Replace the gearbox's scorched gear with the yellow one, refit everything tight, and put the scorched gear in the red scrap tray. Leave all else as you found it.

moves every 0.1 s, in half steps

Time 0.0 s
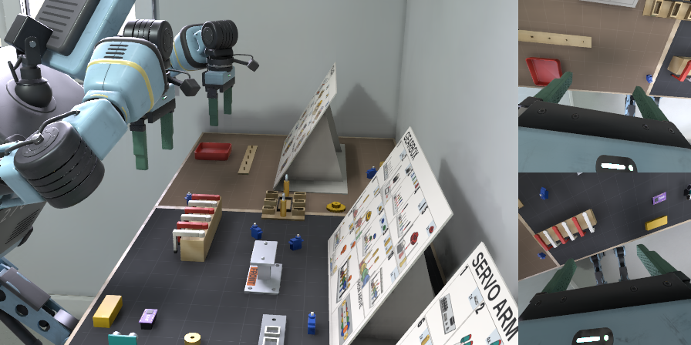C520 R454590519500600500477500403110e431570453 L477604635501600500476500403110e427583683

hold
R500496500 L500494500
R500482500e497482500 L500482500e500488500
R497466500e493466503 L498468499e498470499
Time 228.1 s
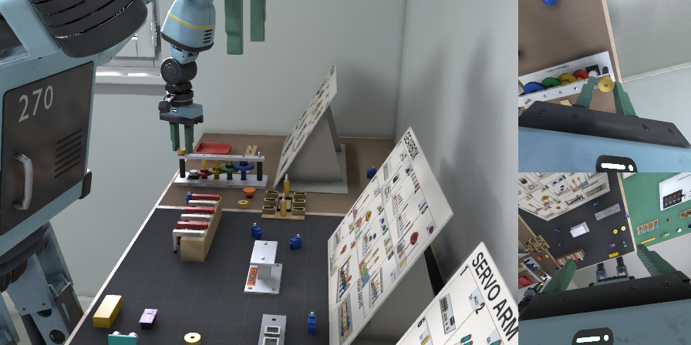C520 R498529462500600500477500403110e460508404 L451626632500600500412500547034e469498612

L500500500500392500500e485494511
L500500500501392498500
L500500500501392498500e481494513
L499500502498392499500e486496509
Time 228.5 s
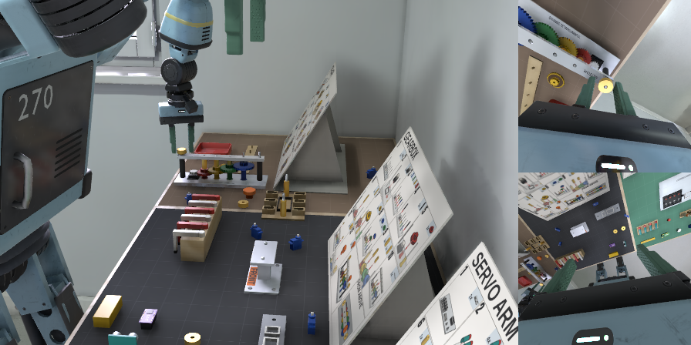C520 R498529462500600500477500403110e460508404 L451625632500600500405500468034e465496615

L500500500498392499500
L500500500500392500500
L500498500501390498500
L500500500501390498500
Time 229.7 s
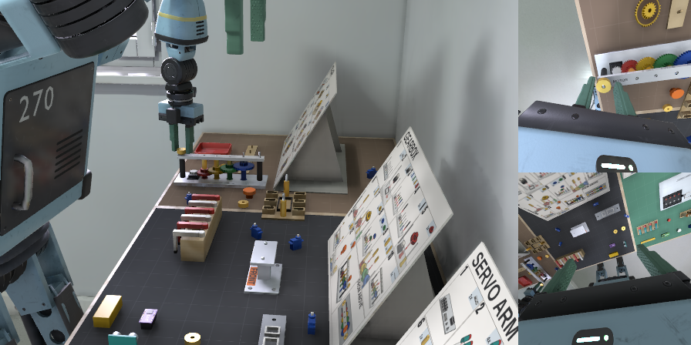C520 R498529462500600500477500403110e460508404 L451625632500600500592500460034e456494621

L500500500501446498500
L499500502500452500500e459494520
L500500500500452500500
L498500499500442500500e468500517
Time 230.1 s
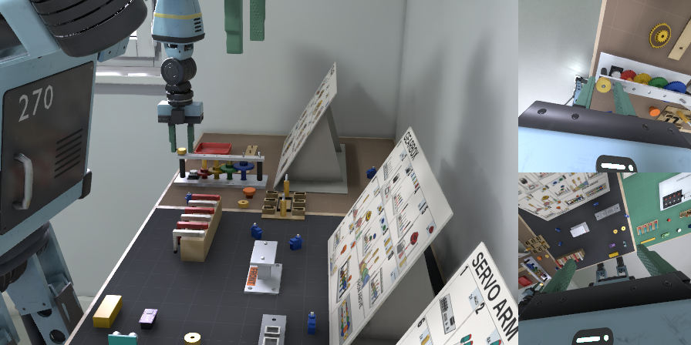C520 R498529462500600500477500403110e460508404 L451625632500600500600500497034e450493624

L498500499500428500500
L500500500500418500500
L502500501500410500500
L500500500501410498500
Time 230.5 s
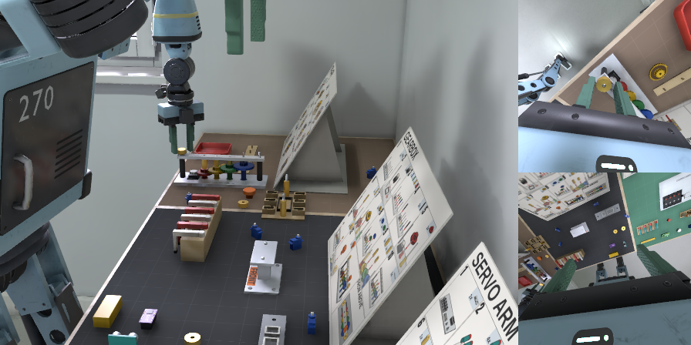C520 R498529462500600500477500403110e460508404 L451625632500600500581500558034e446494626

L500500500501444498500
L501500498500482500500
hold
hold
L499500502500502500479
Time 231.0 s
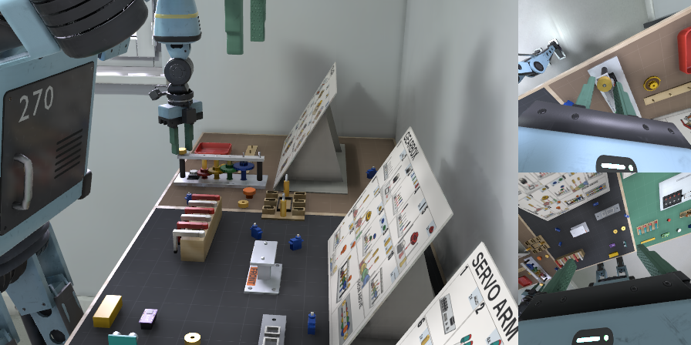C520 R498529462500600500477500403110e460508404 L451625632500600500571500571034e448493625

hold
hold
hold
L502500501500506500500
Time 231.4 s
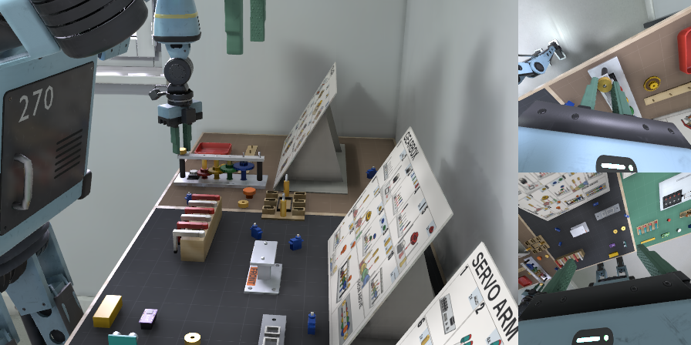C520 R498529462500600500477500403110e460508404 L451625632500600500571500570024e447494625

L502500501500544500500
L502500501500586500500
L502500501500604500500
L502500501500608500500e498500503
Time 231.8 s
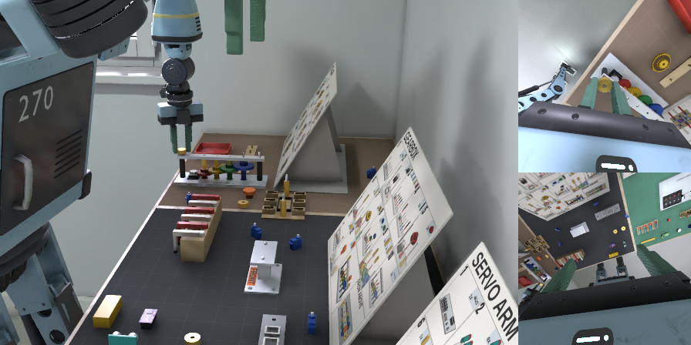C520 R498529462500600500477500403110e460508404 L450626632500600500597500525024e448494625

L502500501499608502500e492500501
L502500501499608502500e493500500
L502500501499608502500
L502500501502608501500
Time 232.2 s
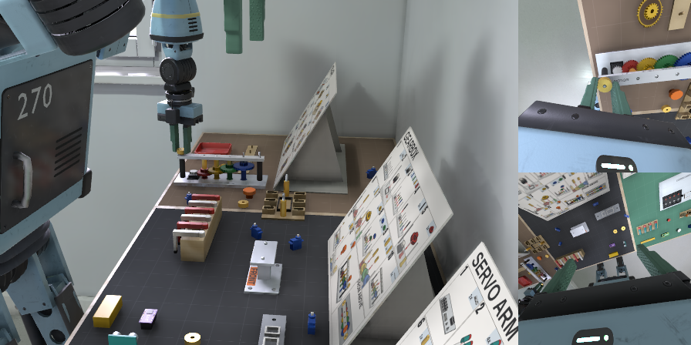C520 R498529462500600500477500403110e459507404 L450626632500600499590500456024e449494625

L503500502502604501500
L503500502502600501500
L503500502502602501500
L503500502502606501500
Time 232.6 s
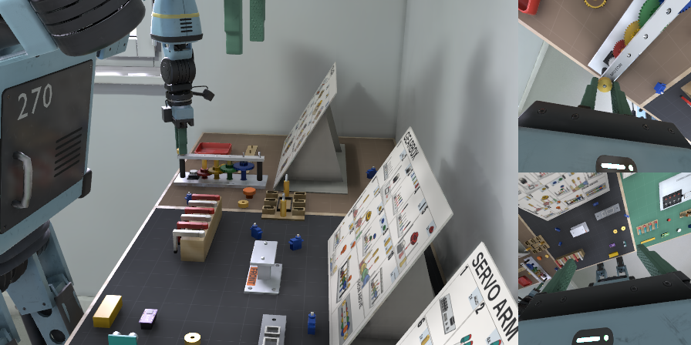C520 R498529462500600500477500403110e459507404 L450626632500600499524499403024e447494626

L503500502502608501500
L503500502502608501500
L504500501502608501500
L506500502502608501500
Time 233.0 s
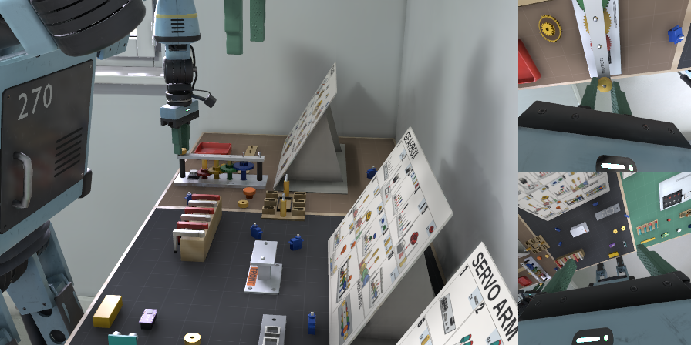C520 R498529462500600500477500403110e459507404 L450626632499600500446499416024e448494625

L506500502500608500500
L506500502500608500500
L506500502500608500500
L506500502500608500500
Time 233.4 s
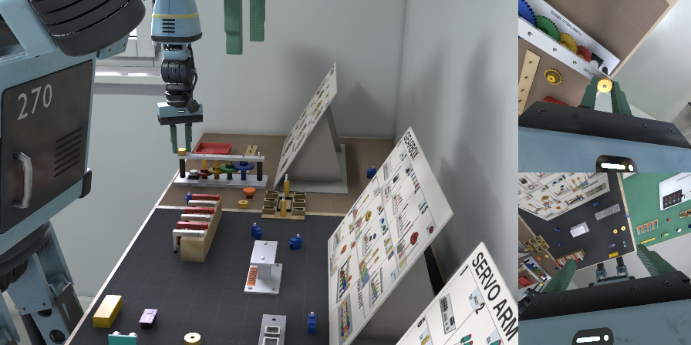C520 R498529462500600500477500403110e459507404 L450626632500600500402500481024e448494625

L506500502500608500500
L506500502500608500500
L506500502502608501500
L506500502502608501500
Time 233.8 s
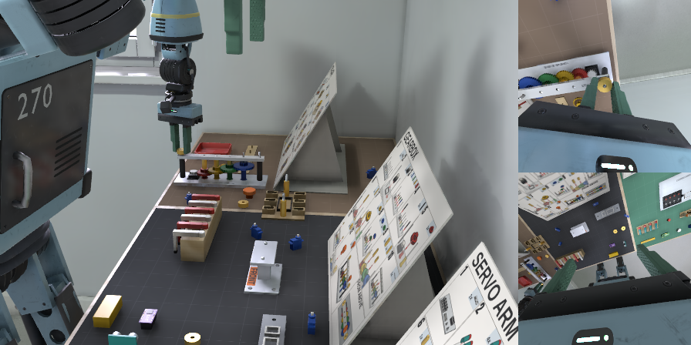C520 R498529462500600500477500403110e459507404 L450626632500600500418500558024e447494626

L506500502502608501500
L506500502500606500500
L506500502500572500500
L506500502501528498500
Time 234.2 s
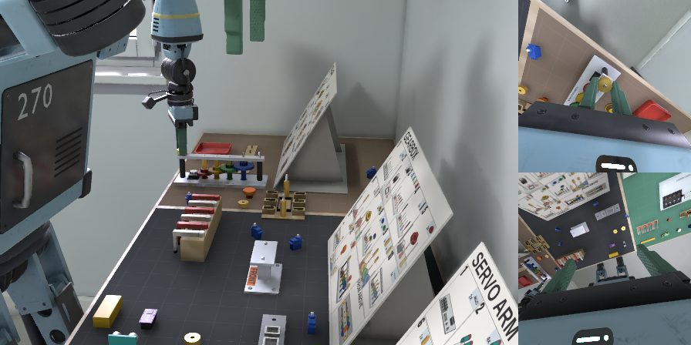C520 R498529462500600500477500403110e459507404 L450626632499600499475500597024e447494626

L506500502501506498500
hold
L506500502501500498514
L506500502501500498510
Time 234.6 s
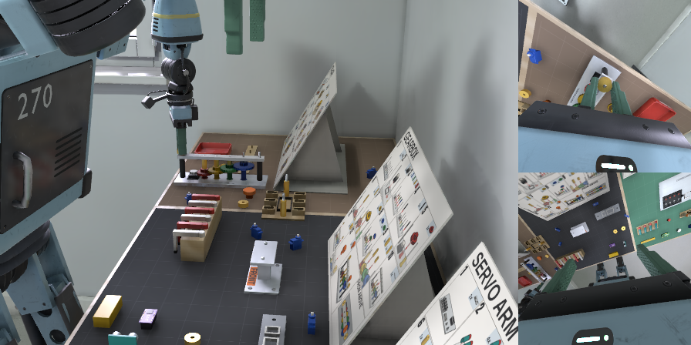C520 R498529462500600500477500403110e459507404 L450626632499600499477500597024e447494626

hold
hold
L498500499500498500500
L498500499500464500500
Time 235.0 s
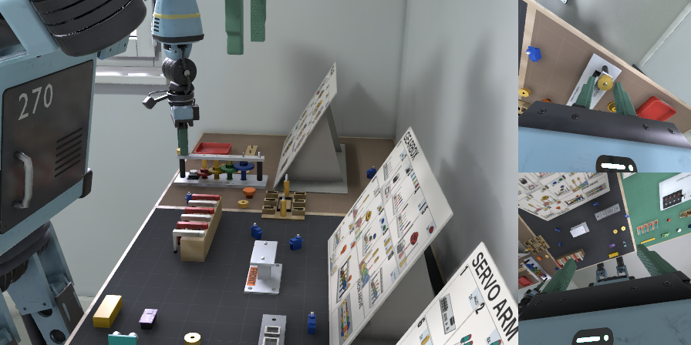C520 R498529462500600500477500403110e459508404 L451626632500600500477500597034e448494626

L500500500500422500500
L500500500500402500500
L499500502501398498500
L499500502501398498500
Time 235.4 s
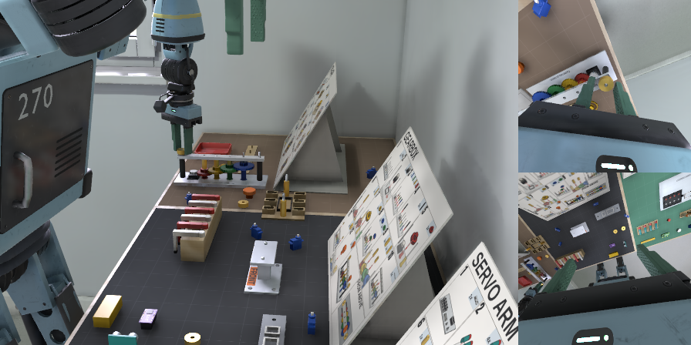C520 R498529462500600500477500403110e459508404 L451626632500600500421500561034e448494625

L500500500498398499500
L500500500498398499500
L500500500501398498500
L500500500501398498500
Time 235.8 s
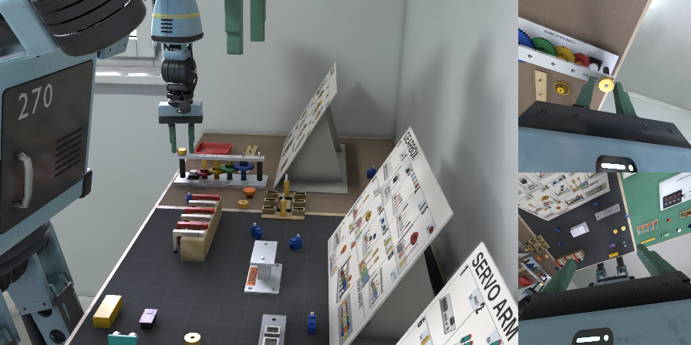C520 R498529462500600500477500403110e459508404 L451626632500600500401500488034e448494626

L500500500500398500500
L499500502498398499500
L499500502500398497500
L498500499501398498500
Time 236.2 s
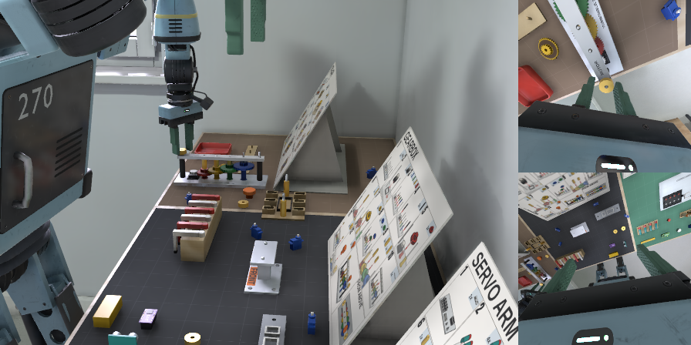C520 R498529462500600500477500403110e459508404 L451626632500600500438500421034e447494626

L498500499500398500500
L500500500498398499500
L500500500498400499500
L500500500500432500500
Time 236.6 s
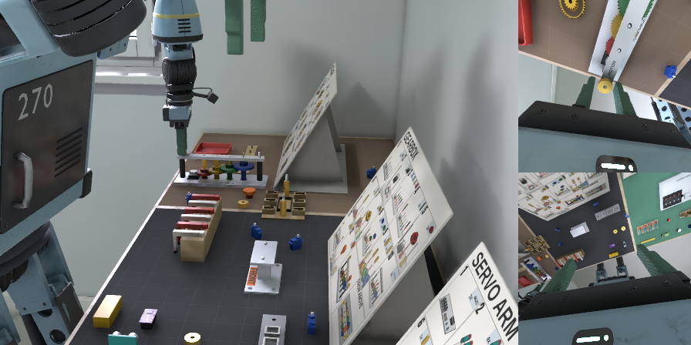C520 R498529462500600500477500403110e459508404 L451626632500600500512500401034e447494626

L500500500500474500500
hold
hold
L500500500500502500479
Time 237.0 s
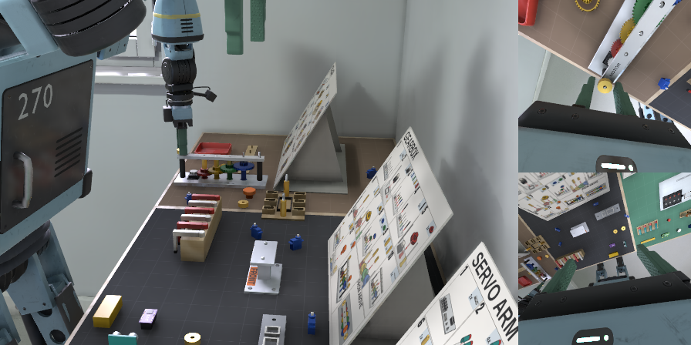C520 R498529462500600500477500403110e459507404 L451626632500600500523500403034e448494625

hold
hold
hold
L499500502502502501500
L500500503502538501500
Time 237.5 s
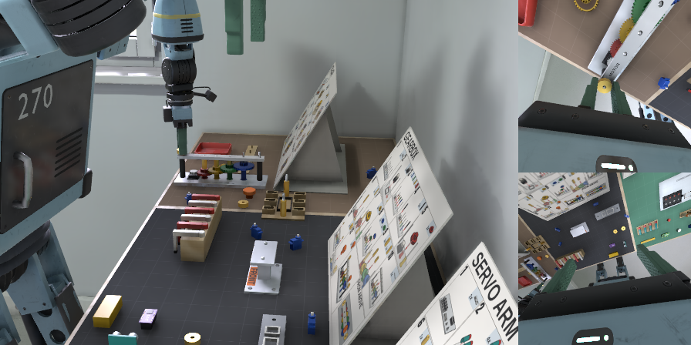C520 R498529462500600500477500403110e459507404 L451626632500600500522500403024e448494625

L500500503502582501500
L500500503502604501500
L500500503502610501500
L502500504502610501500
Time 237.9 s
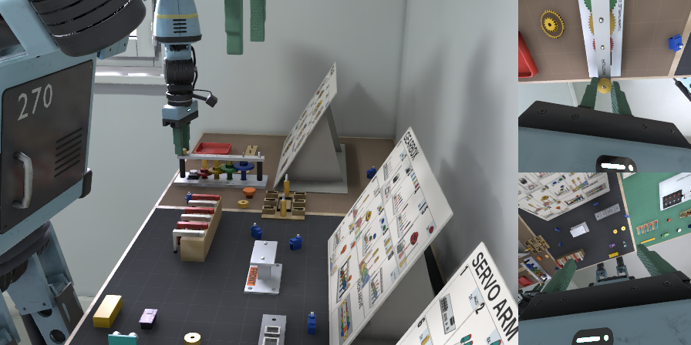C520 R498529462500600500477500403110e459508404 L451626632500600500454500411024e447494626

L502500504502610501500
L502500504502610501500
L504500505502610501500
L504500505502610501500
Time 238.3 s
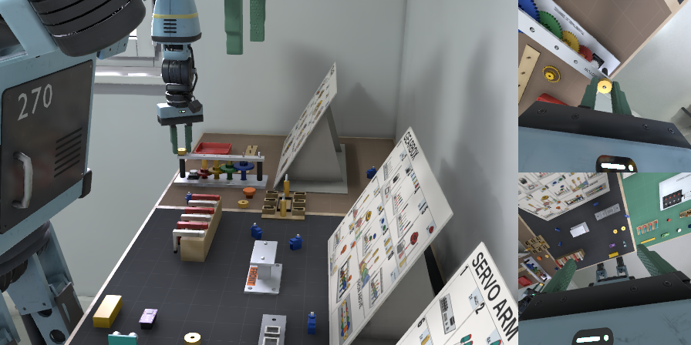C520 R498529462500600500477500403110e459507404 L450626631500600500404500474024e447494626

L505500506502612501500
L505500506502612501500
L506500505502610501500
L506500505500610500500
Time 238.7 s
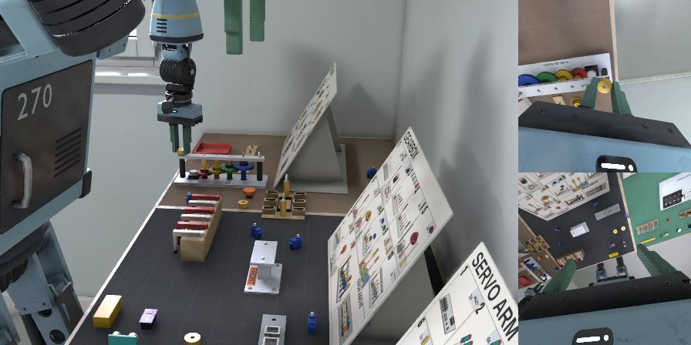C520 R498529462500600500477500403110e459507404 L450626632499600500416500554024e448494625

L508500503500610500500
L508500503501610498500
L510500503501612498500
L509500501501612498500
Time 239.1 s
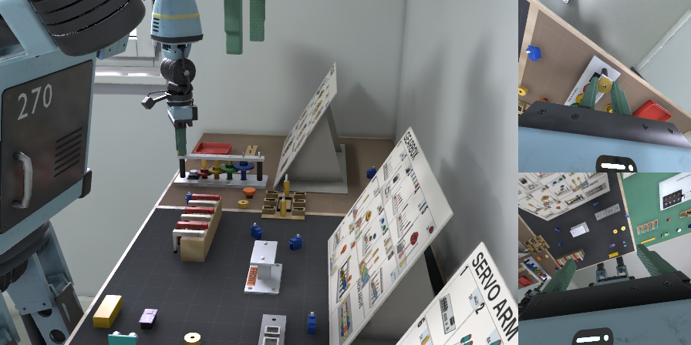C520 R498529462500600500477500403110e459507404 L450626632499600500483500598024e448494626

L509500501501610498500
L506500499501610498500
L506500499501608498500
L506500499500574500500
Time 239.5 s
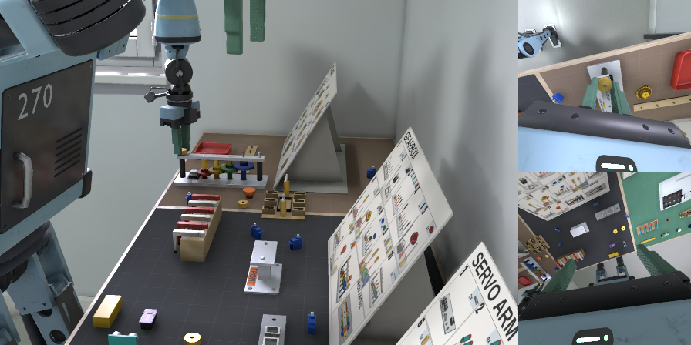C520 R498529462500600500477500403110e459507404 L450626632499600500560500580023e448494625

L506500499500530500500
hold
hold
L507500500500500497514
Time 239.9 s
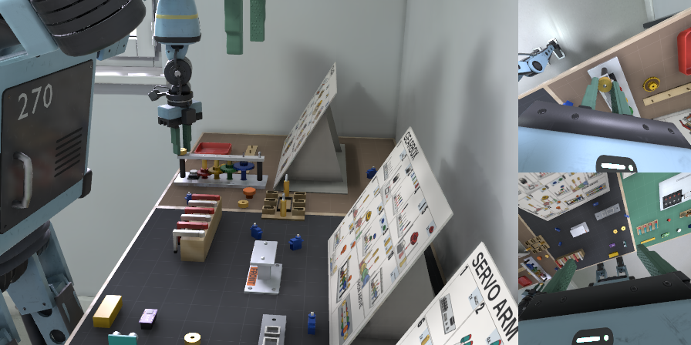C520 R498529462500600500477500403110e459507404 L450626632499600500570501571023e449494625

L507500500500500497511
hold
hold
L498500499500484500500
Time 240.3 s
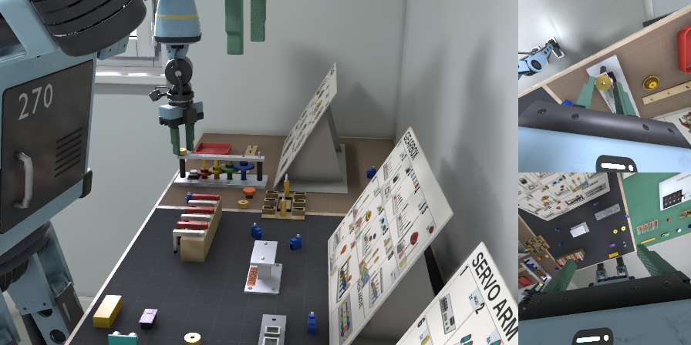C520 R498529462500600500477500403110e459508404 L451626632500600500570500571034e448494625

L498500499500442500500
L500500500500408500500
L502500501498394499500
L502500501498392499500
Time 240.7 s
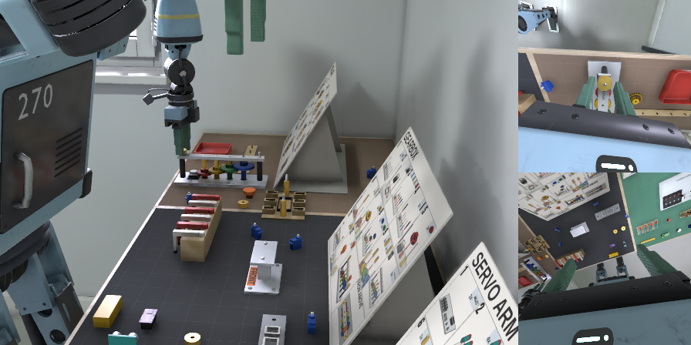C520 R498529462500600500477500403110e459508404 L451626632500600500518500598034e448494625

L499500502500394500500
L497500500500394500500
L500500500501394498500
L500500500501394498500
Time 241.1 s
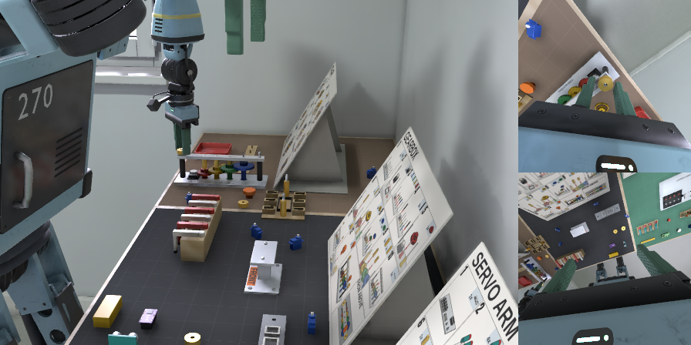C520 R498529462500600500477500403110e459508404 L451626632500600500440500580034e448494625

L500500500500394500500
L500500500498394499500
L500500500500394497500
L498500499501394498500
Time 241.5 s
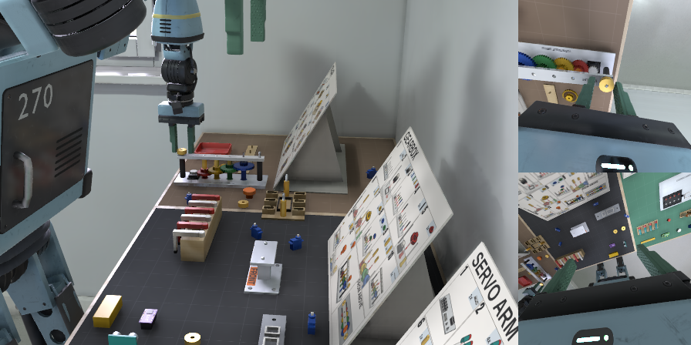C520 R498529462500600500477500403110e459507404 L451626632500600500401500511034e447494626

L497500500500394500500
L499500502500394500500
L500500500501394498500
L500500500500396497500
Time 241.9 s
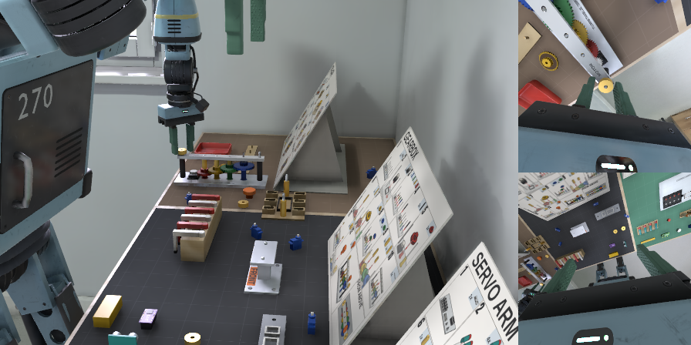C520 R498529462500600500477500403110e459508404 L451626632500600500424500436034e448494626

L500500500498394499500
L499500502500410500500
L500500500500452500500
hold
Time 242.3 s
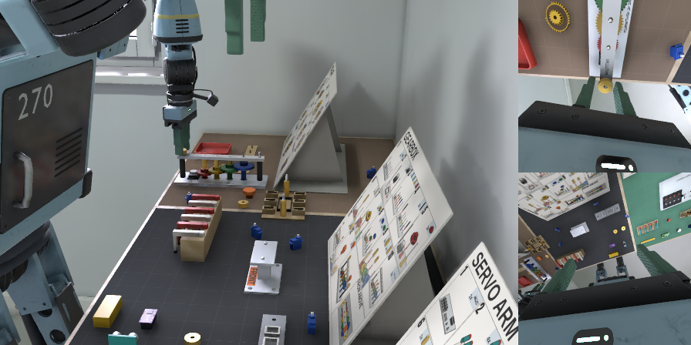C520 R498529462500600500477500403110e459508404 L451626632500600500475500403034e448494626

hold
L500500500500502500479
hold
hold
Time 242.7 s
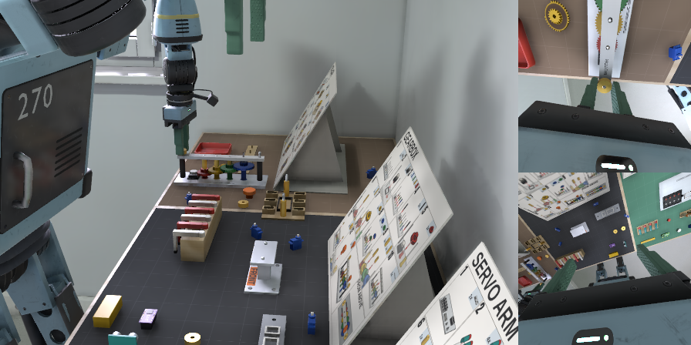C520 R498529462500600500477500403110e459507404 L451626632500600500475500403025e448494626

hold
L500500503500502500500
L500500503500534500500
L500500503502576501500
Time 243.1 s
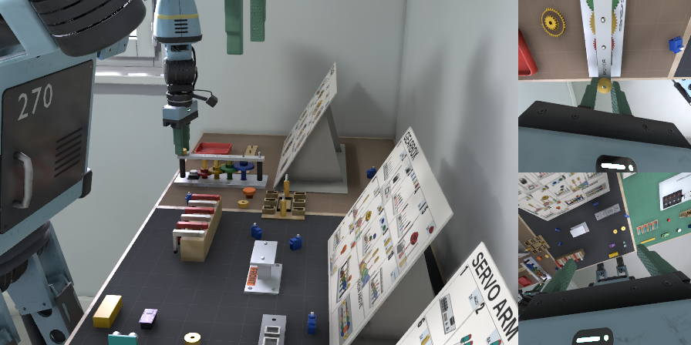C520 R498529462500600500477500403110e459507404 L451626632500600500458500409024e448494626

L500500503502600501500
L502500504502602501500
L502500504502570501500
L502500504500530500500
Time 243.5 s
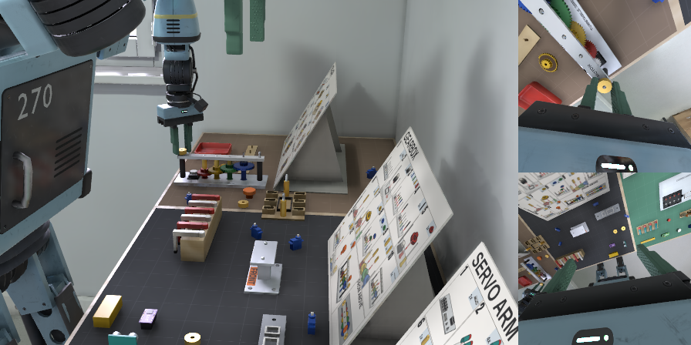C520 R498529462500600500477500403110e459507404 L450626632500600500416500446024e447494626

hold
hold
L502500504502504501514
L502500504502504501513
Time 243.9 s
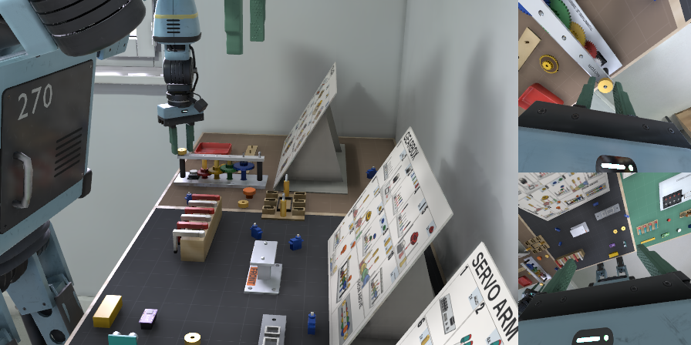C520 R498529462500600500477500403110e459507404 L451626632500600500415500448038e448494626

hold
hold
L500498500
L500488500500492500500
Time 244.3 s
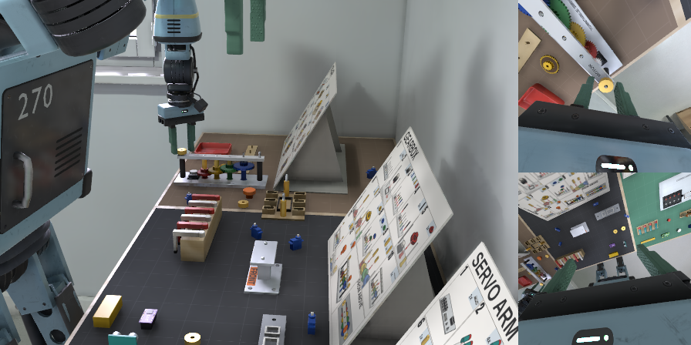C520 R498529462500600500477500403110e459507404 L451625632500600500415500448037e448494625

L501478498500482500504
L512476487500474500500
L525480472500466500500
L547488452501462498500
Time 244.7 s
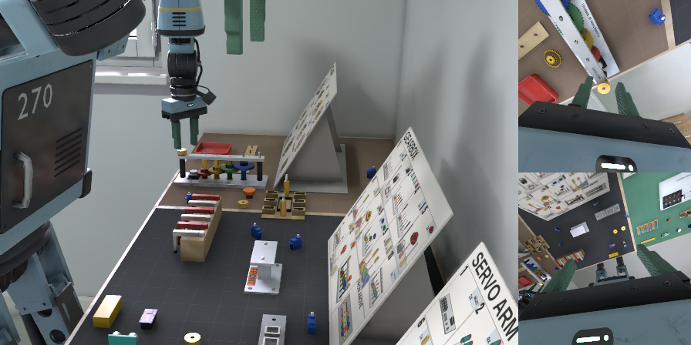C520 R498529462500600500477500403110e459507404 L455621628500600500428500430041e451489621

L564496435501462498500
L573500427498462499500
L575500423498462499500
L576502422500462500500
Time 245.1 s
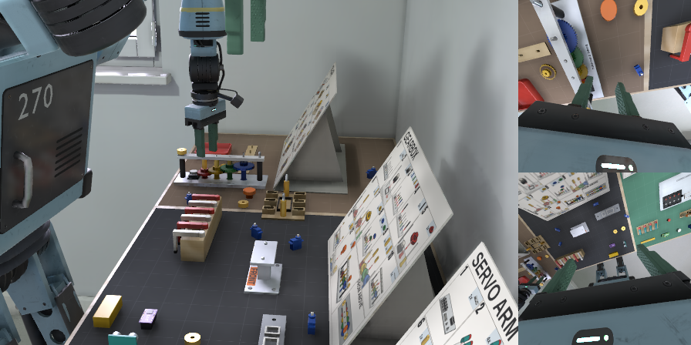C520 R498529462500600500477500403110e459507404 L470621612500600501451500413041e463488612

L576508422498464499500
L572524424498464499500
L568540430498462499500e561544453
L559554439498462499500e552556469
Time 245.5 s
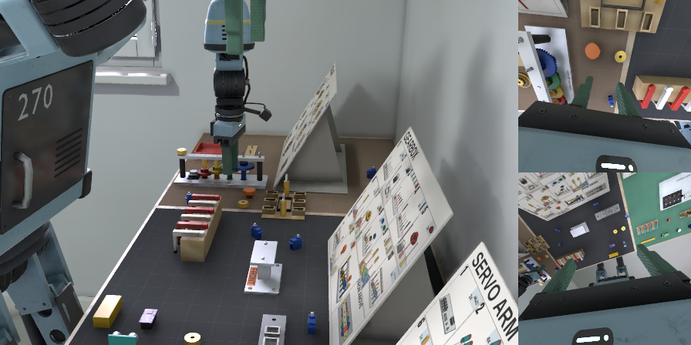C520 R498529462500600500477500403110e459508404 L484626598499600500475500403041e478494599

L549560449498464499500e534562495
L536548464500468497500e510554520
L520532480500474500500e495542534
L510516493500486500500e491526530
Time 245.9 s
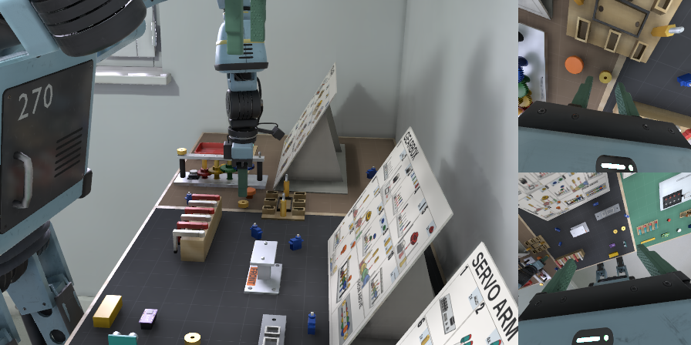C520 R498529462500600500477500403110e459508404 L492637589499600500500500400041e482506600

Le493506513
L503498500
L498500499500500500500
L497502500
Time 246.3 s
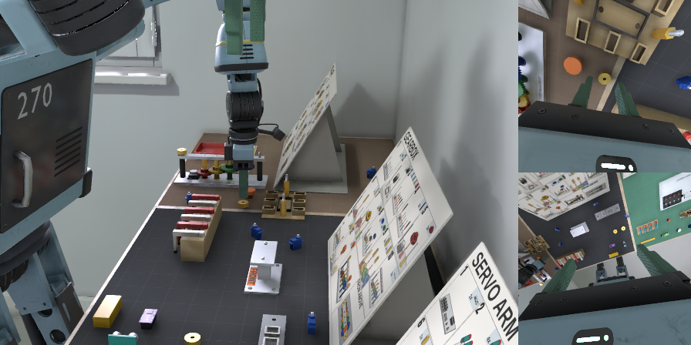C520 R498529462500600500477500403110e459507404 L492637589499600500501500400041e482507602

hold
hold
L500500500
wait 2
Re510508500 L500508500500494500500
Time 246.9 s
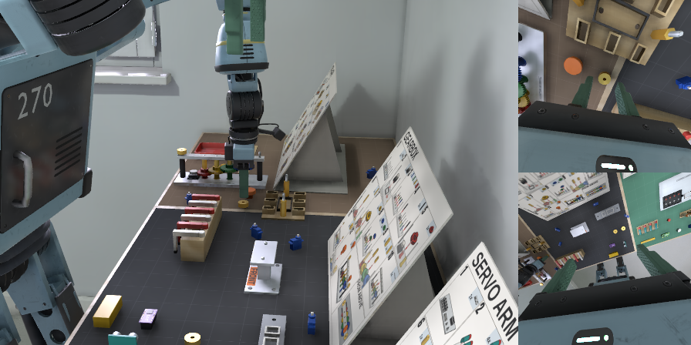C520 R498529462500600500477500403110e459507404 L492637589500600500501500400041e482506601

L497516500500486500500
L496526502500480500500
L503524500500478497500
L494530501500480500500
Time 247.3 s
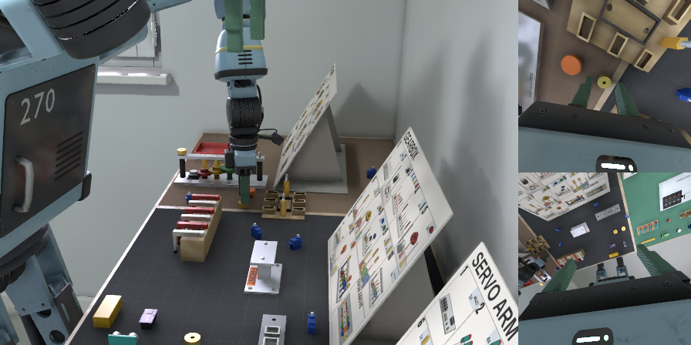C520 R498529462501600500477500403110e460508404 L492642589500600500514500401041e480513607

L497522500500486500500
L503510500500492500500
hold
hold
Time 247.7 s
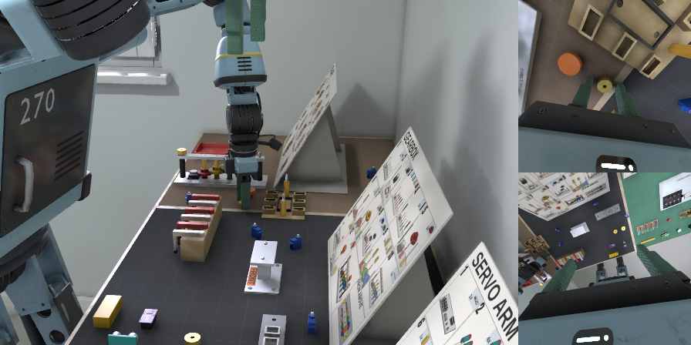C520 R498529462500600500477500403110e460508404 L492645589499600500522500402041e480516609

L497500500500500500472
hold
L500500500
hold
